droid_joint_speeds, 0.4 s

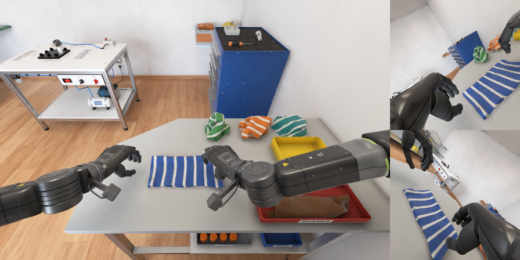R joints 97 39 -119 131 11 -60 91, 430 -55 99, 34 9 -94, 80 50 33, 40, tips 15 20 124, 21 74 126, 4 75 125, -13 74 121, -28 77 109. L joints 63 73 -84 135 11 -44 79, 433 197 108, 34 -22 -91, -89 23 -39, 22, tips 15 -28 124, 21 -66 125, 4 -65 125, -13 -66 122, -27 -68 109. Torso joints 278. Base. Head 0 40. Camera 102 1 573, 73 0 -68, 0 -100 0

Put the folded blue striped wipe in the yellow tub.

[0.36, -0.12, -0.19, -0.36, 0.57, 0.93, -0.50, 0.59, 0.000, 0.000, 0.000, 0.000, 0.000, 0.000, 0.000, 0.000, 0.000, 0.000, 0.000, 0.000, 0.000, 0.000, 0.000, 0.34, 0.18, -0.09, -0.19, 1.00, 0.41, -0.72, 0.77, 0.000, 0.000, 0.000, 0.000, 0.000, 0.000, 0.000, 0.000, 0.000, 0.000, 0.000, 0.000, 0.000, 0.000, 0.000, -0.006, 0.000, 0.000, 0.000, 0.00, 0.00]
